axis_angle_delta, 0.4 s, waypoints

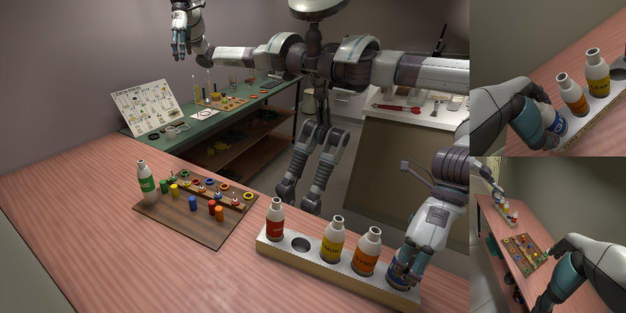R 539 -364 516, 0 0 -100, 74 68 0, 119, tips 21 -14 152, 30 130 154, 6 130 155. L 586 644 138, 0 0 -100, -99 -17 0, 67, tips 22 -14 153, 34 -101 155, 9 -101 155. Base. Camera 1130 661 677, -55 -66 -52, -75 66 -4

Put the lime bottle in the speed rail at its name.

right position: 0.0 0.0 0.0; thumb: 0.0 0.0 0.0; index: 0.0 0.0 0.0
left position: 0.2 -0.5 9.5; gripper: 6.6; thumb: 0.0 -0.1 0.0; index: 0.0 0.0 0.0; middle: 0.0 0.0 0.0
base: 0.0 0.0 0.0
